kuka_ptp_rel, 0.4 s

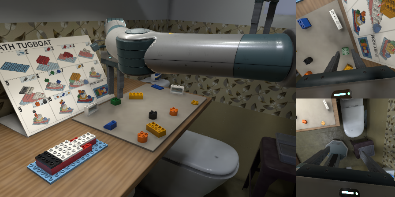R joints 123 41 -83 123 -53 99 -93, 407 -168 322, 0 0 -100, 0 -100 0, 128. L joints 85 38 -80 70 -96 95 -56, 735 333 56, 0 0 -100, 100 6 0, 49. Torso joints 679. Camera 32 829 385, 66 -65 -38, -68 -73 5

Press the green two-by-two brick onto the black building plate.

L: PTP_REL {A1 -1.82, A2 -0.05, A3 -0.37, A4 -0.06, A5 -0.83, A6 -1.91, A7 -0.03}
